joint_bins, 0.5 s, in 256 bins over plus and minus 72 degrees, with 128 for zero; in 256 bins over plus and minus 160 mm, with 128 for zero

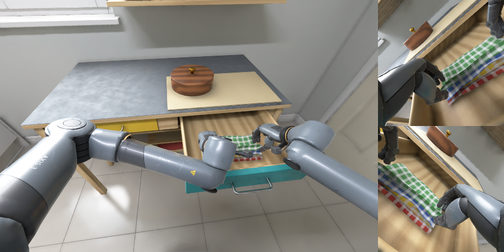R joints -3 70 -15 130 40 -52 36, 517 -284 728, 11 2 -99, 96 24 11, 24, tips 17 27 124, 25 67 124, 6 67 125, -13 40 66. L joints 72 28 -88 116 27 -96 112, 487 -80 726, 13 1 -99, -99 -11 -13, 24, tips 17 -26 123, 25 -67 125, 6 -67 124, -13 -40 67. Torso joints 461. Base. Head 0 45. Camera 132 0 1219, 71 0 -71, 0 -100 0

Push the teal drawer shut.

126 129 130 129 128 128 128 62 128 128 128 128 128 128 128 128 128 128 128 128 128 128 128 129 128 127 129 62 128 127 128 128 128 128 128 129 128 128 128 128 128 128 128 128 128 128
